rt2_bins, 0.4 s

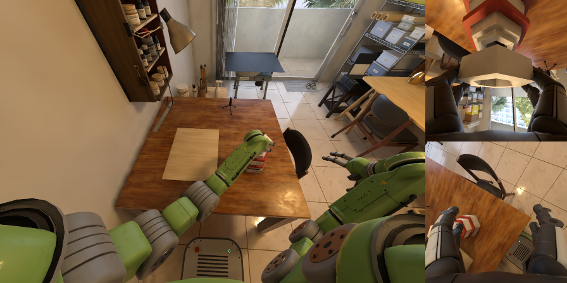R 399 -520 326, 44 -15 -88, -81 -48 -33, 126, tips 18 -74 147, 18 74 147, -18 74 147, -18 -74 147. L 621 -255 234, 58 -38 -72, 54 84 0, 101, tips 18 59 147, 18 -58 146, -18 -58 147, -18 58 146. Base. Camera 109 -1 861, 63 3 -78, 4 -100 0

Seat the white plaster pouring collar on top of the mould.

0 128 128 128 128 128 128 0 128 128 128 128 128 128 128 128 128 128 128 128 128 127 115 128 128 128 82 128 128 128 128 128 128 128 128 128 128 128 128 128 128 128
